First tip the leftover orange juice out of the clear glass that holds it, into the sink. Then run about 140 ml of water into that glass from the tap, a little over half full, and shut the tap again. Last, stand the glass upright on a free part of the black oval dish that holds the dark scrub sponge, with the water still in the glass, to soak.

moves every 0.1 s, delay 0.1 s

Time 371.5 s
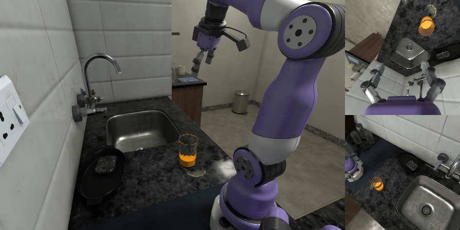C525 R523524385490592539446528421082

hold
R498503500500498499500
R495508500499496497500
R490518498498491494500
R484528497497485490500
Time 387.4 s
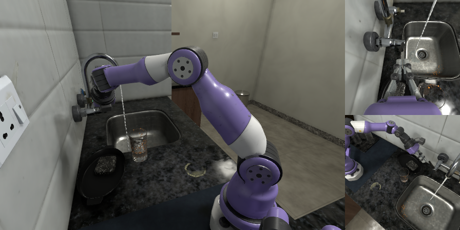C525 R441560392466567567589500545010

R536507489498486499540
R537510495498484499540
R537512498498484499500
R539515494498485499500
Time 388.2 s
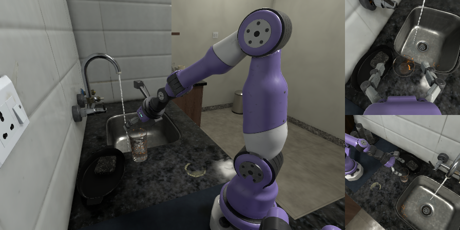C525 R472571382446569548567501574081

R511508491
R505504496
hold
R500500500
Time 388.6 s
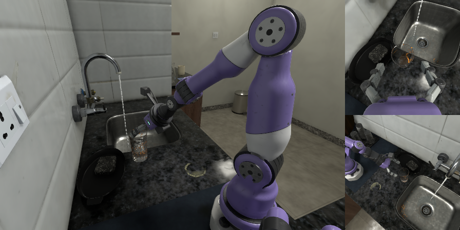C525 R476574379446569548566500575081

hold
hold
hold
R498506502501500501500
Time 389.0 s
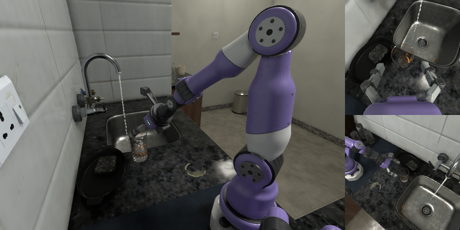C525 R476574379446569548567500575081

R495512505502500502500
R491522508504500504500
R488529511506500506500
R488529511505500506500
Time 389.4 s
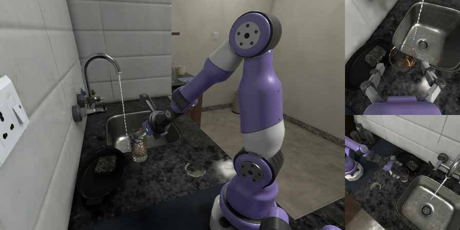C525 R473581382443565551566500575081

R489524510503500504500
R491517508502500502500
R493511506
R497506504
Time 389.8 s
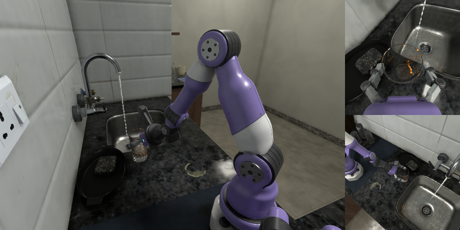C525 R469590385440559554566500575081

hold
R500500500
R500500499500500501470
R500500500
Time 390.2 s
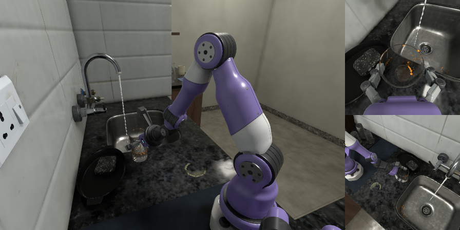C525 R468592386440559554566500575081

hold
hold
hold
hold
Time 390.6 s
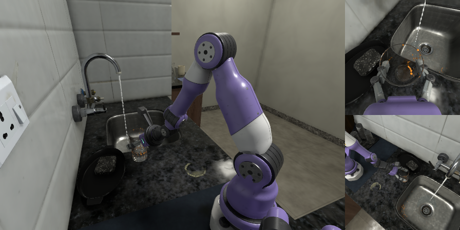C525 R468591386439558554567500575062

hold
hold
hold
R499495500
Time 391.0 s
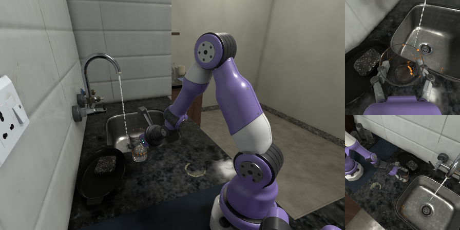C525 R468591386439558554567500575062

R499488501
R496478508500501500500
R492472516500502500500
R487476528500503500500
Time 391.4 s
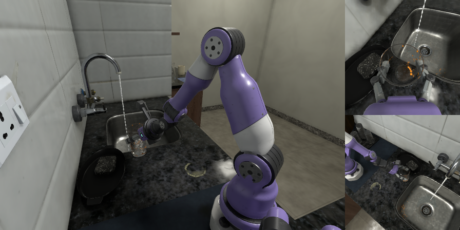C525 R467585389440559554567500574062

R483485539501504500500
R483491545501505500500
R484493546501505501500
R484494546501505501500
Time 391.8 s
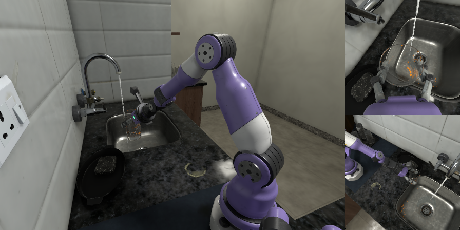C525 R460579403443559557571500570062

R483495546501504500500
R480496545500503500500
R478496543500503501500
R478497539501502501500
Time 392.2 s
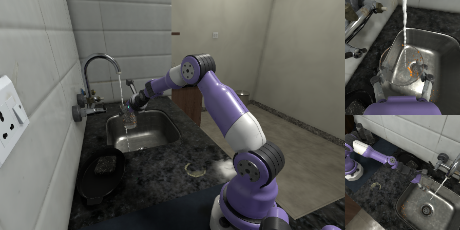C525 R452577424447560560575500566062

R479499532
R483500522
R489500513
R495499506
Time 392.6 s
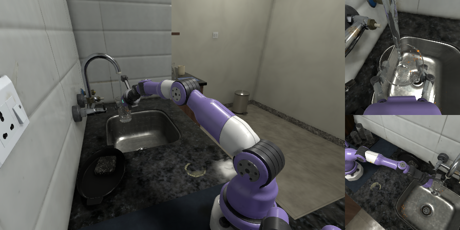C525 R442576438448559561576500565062

hold
hold
hold
hold
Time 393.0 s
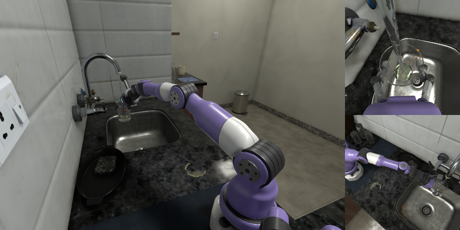C525 R442576439447559562576500565062

hold
hold
hold
hold
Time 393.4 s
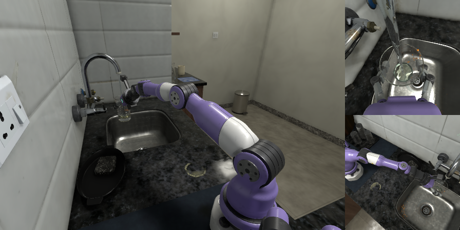C525 R442576439447559562576500565062

hold
hold
hold
hold
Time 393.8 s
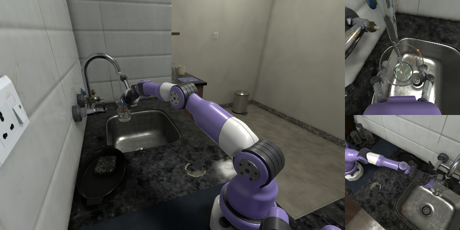C525 R442576439447559562576500565062

hold
hold
hold
hold
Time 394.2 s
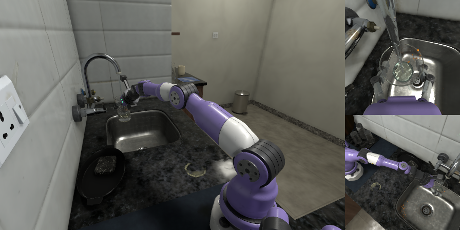C525 R442576439447559562576500565062

hold
hold
hold
hold
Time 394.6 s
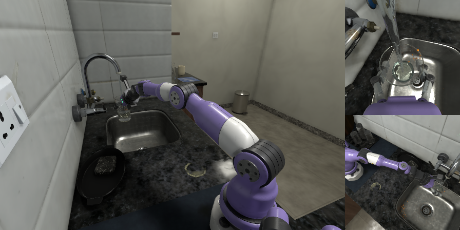C525 R442576439447559562576500565062

hold
hold
hold
hold
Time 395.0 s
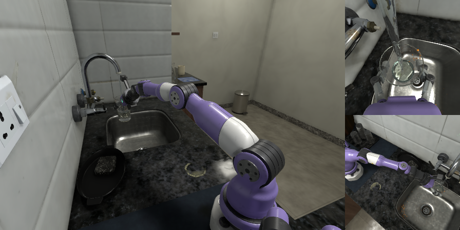C525 R442576439447559562576500565062

hold
hold
hold
hold
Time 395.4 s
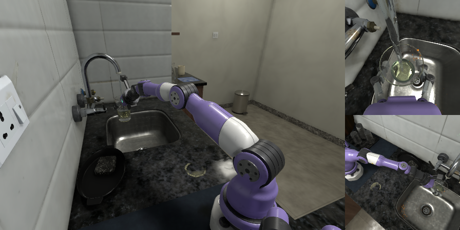C525 R442576439447559562576500565062

hold
hold
hold
hold
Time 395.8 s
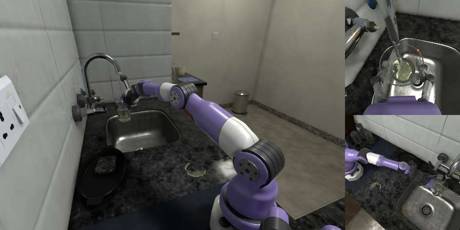C525 R442576439447559562576500565062

hold
hold
hold
hold
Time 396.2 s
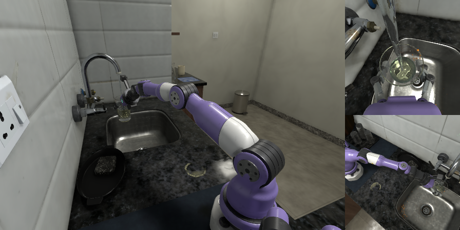C525 R442576439447559562576500565062

hold
hold
hold
hold
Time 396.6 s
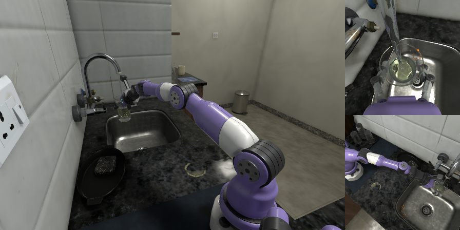C525 R442576439447559562576500565062

R500500499
R503499496
R508499491
R514499482
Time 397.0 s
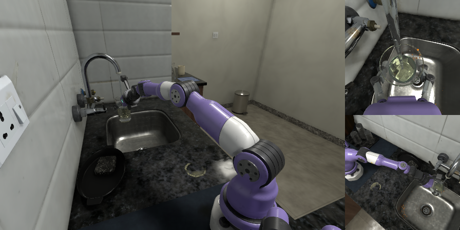C525 R443576438447558562576500565062

R520500472
R523501463500499499500
R523501458499498499500
R521502456499497500500
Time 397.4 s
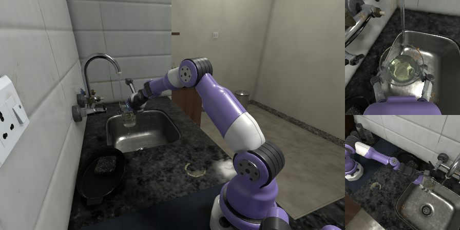C525 R452577424447558561575499566062

R518504455500496500500
R516505454500496500500
R516505453499496499500
R517505455499495499500
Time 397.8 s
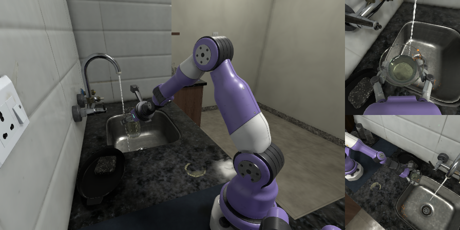C525 R459578407444558559572500569062

R518507458500495500500
R514514467500496500500
R509521479
R504523490499499500500
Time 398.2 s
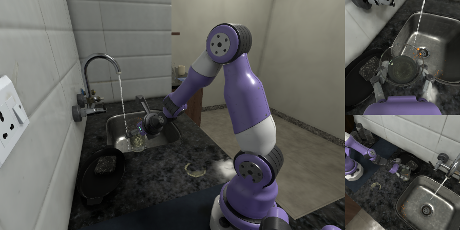C525 R467582389440558555568499574062

R502520497
R501514499
R500509500500500499520
R500504500
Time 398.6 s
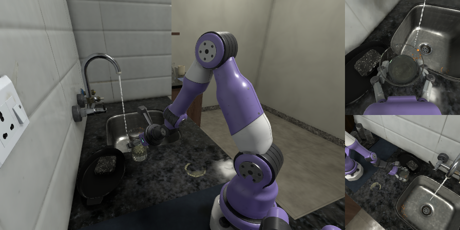C525 R468591386440558554567500574062

hold
hold
hold
hold
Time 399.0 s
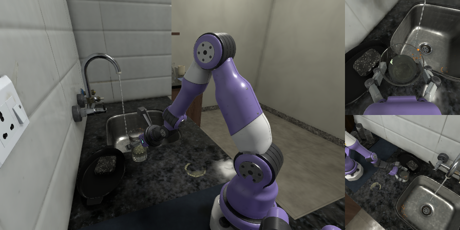C525 R468592386440559554567500574080

hold
hold
R500499500
R500494500
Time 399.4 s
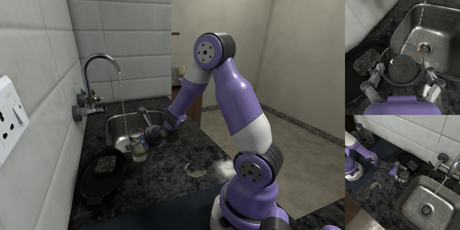C525 R468592386440559554567500574082

R499488500
R499476500
R498465501500500500460
R494458503500501500460
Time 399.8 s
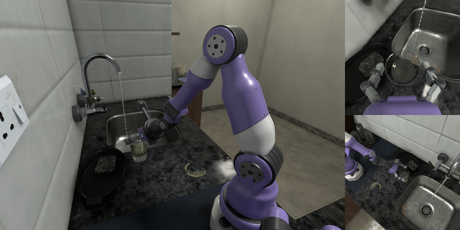C525 R468583386440559554567500574082

R489454505499503500460
R481456508498507499500
R473462511498511498460
R467468513498513498460
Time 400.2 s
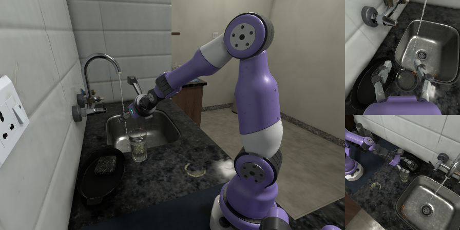C525 R461564389445561558573500569046

R463472514498515498460
R464477512498514498460
R466481511498513498500
R469486514498511499500
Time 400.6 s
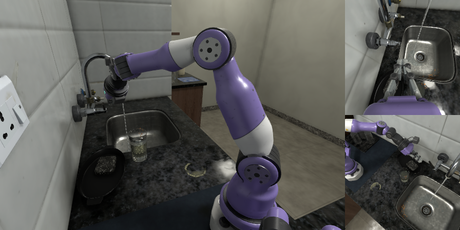C525 R446552394461565565586499552000

R474493519499507500500
R481499519500504500500
R489503516
R495503511
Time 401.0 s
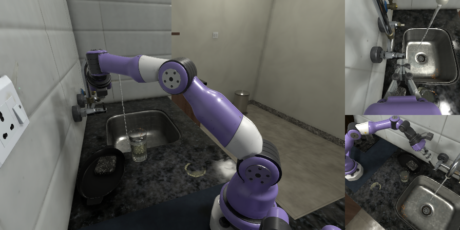C525 R436550401469567567590500543000

hold
hold
R500501500
R500505499
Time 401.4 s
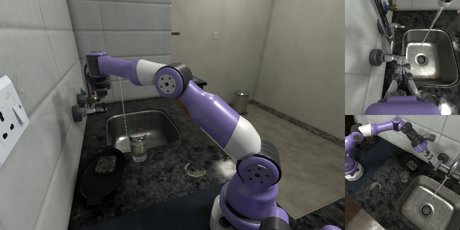C525 R435550403468567567590500543000

R501511498
R501518496
R502522494
R502523493
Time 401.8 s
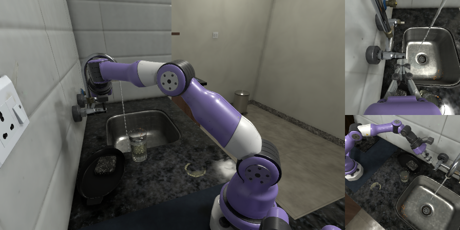C525 R435555402468566568590500543000

R503521493499500500500
R502517495
R501513498
R500508499
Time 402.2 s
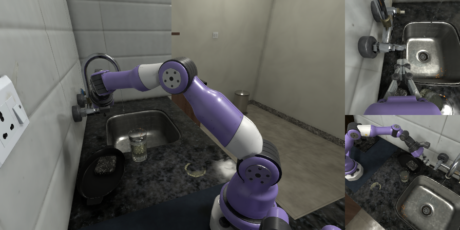C525 R436564400468567567590500543000

hold
hold
hold
hold
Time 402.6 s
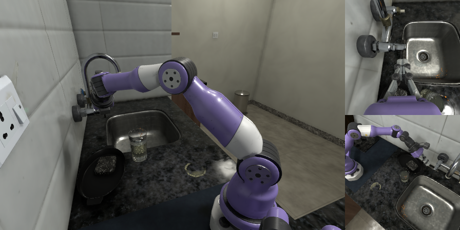C525 R436565400468566568590500543000

R502499497
R504494492499500499540
R509493482500499500500
R517496473500498500540
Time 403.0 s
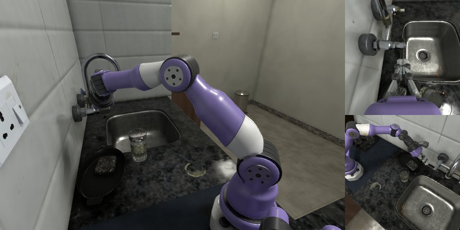C525 R438563397468567567590500543000

R528500477499492499540
R536503487499486499540
R539505495498484499540
R538506498498483499529
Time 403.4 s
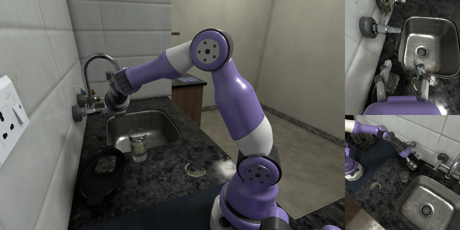C525 R451564389459567561583500556063

R540510494498484499500
R542514488499486499500
R537516482499491499500
R530516480499496499500
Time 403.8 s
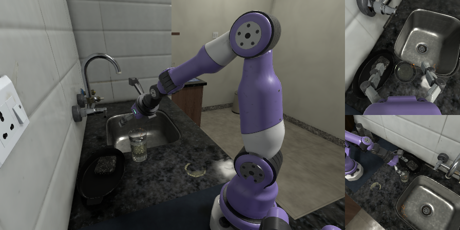C525 R466568386448569550570500572082

R520512485
R512508491
R506504495
hold
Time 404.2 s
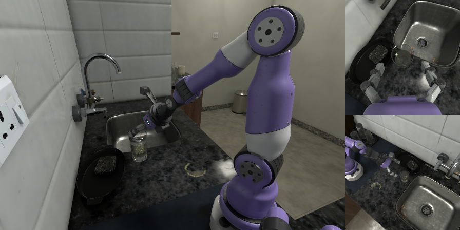C525 R476574379446569548567500574082

hold
hold
hold
R498506503
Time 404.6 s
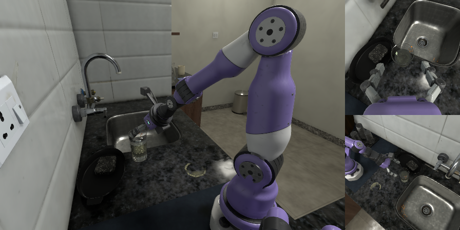C525 R476574379446570548567500574082

R495513505
R491522508
R488529511
R487529512
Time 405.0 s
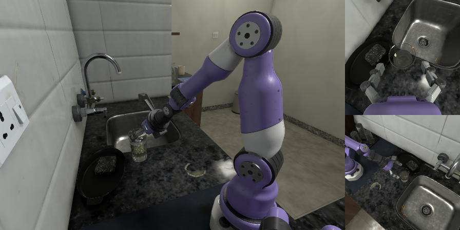C525 R473581382447570548567500574082

R488525511
R490518509
R493511507
R497505503
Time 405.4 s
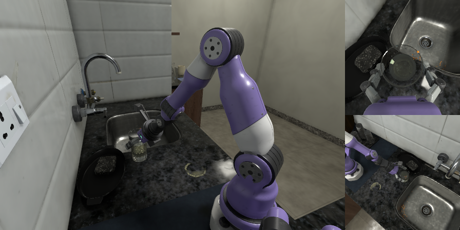C525 R469591386447570548567500574082

R499501501
R500500500
R500500500500500500470
hold
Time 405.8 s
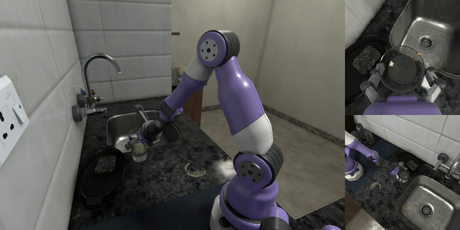C525 R468592387447570548567500574082

hold
hold
hold
hold
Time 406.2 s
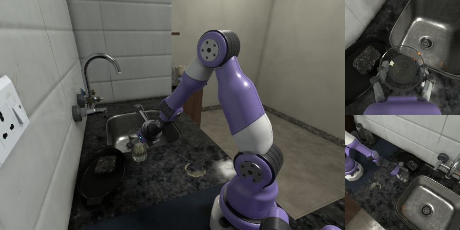C525 R468592387447569548567500574062

hold
hold
R500494500
R499485500
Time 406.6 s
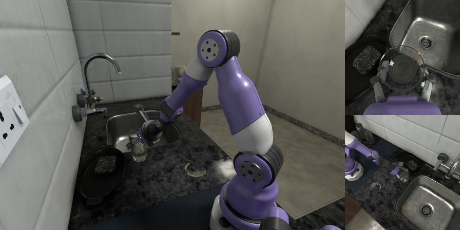C525 R468592387447569548567500574062

R497470499501499500500
R494460495501497500500
R483465483500493500500
R470477470500489501500
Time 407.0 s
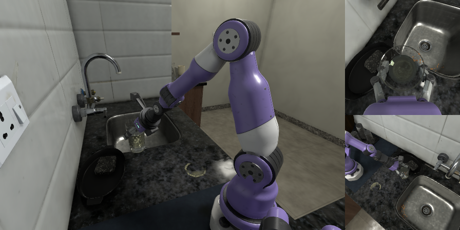C525 R466578385445570546564499576062

R465489461500486501500
R465496456500484501500
R467500453500484501500
R470501453500484500500
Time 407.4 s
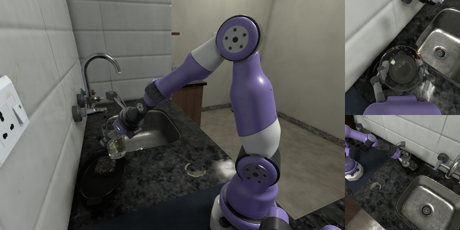C525 R453575369438570536550500587062

R476508458500486500500
R483514466500489501500
R491516479
R497514492500497500500
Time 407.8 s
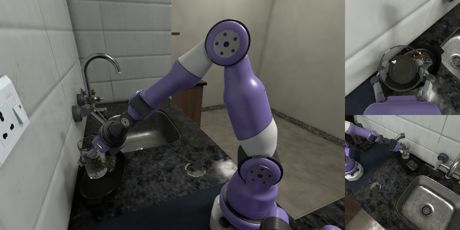C525 R442579350431569522530500595062

R499508498
R500502500
hold
hold
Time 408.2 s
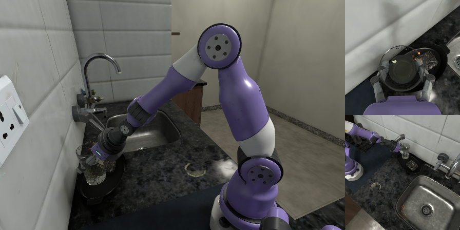C525 R442582349431569521529499596062

R501505500
R501512500
R500515500
R500515500
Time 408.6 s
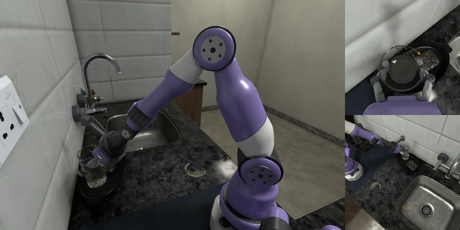C525 R442586349431569521529499596062

R500512500
R501509500499500500520
R501505500
hold
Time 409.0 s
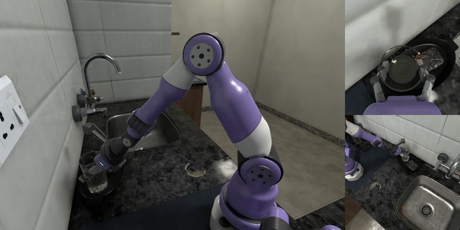C525 R442591349431569521529500596062

hold
hold
hold
hold
